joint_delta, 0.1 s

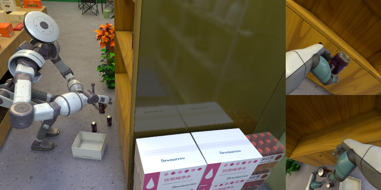R joints 111 77 -85 125 -93 33 -112, 646 -180 682, -20 78 -60, 95 0 -32, 71, tips 22 12 153, 30 104 155, 6 104 155. L joints 49 37 -60 119 134 49 -24, 617 -28 477, 54 -78 -33, -82 -57 1, 50, tips 22 -22 153, 30 -92 154, 6 -93 154. Torso joints 170. Base. Camera 804 -1531 1657, 11 82 -56, 99 -8 7

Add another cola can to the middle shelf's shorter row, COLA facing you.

R484501498500503456399501t500500500i500500500m500500500 L534473483536571540451485t504469493i499519496m501511497 B500500500
